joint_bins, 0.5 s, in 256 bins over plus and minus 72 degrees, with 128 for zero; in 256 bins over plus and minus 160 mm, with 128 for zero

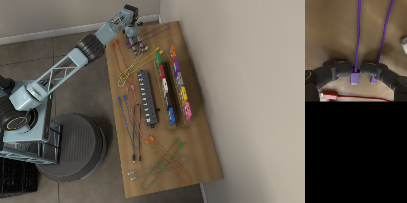R joints -34 77 38 50 -40 71 126, 629 650 3, -9 -11 -99, 48 -87 5, 11, tips 0 -18 156, 30 124 157, 0 17 160, -30 124 157. Torso joints 514. Base. Camera 737 -374 1420, 2 35 -94, 100 -6 0

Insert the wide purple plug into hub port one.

128 128 128 128 128 128 128 0 128 130 128 128 128 128 128 123 127 128 128 128 128 128 128 128
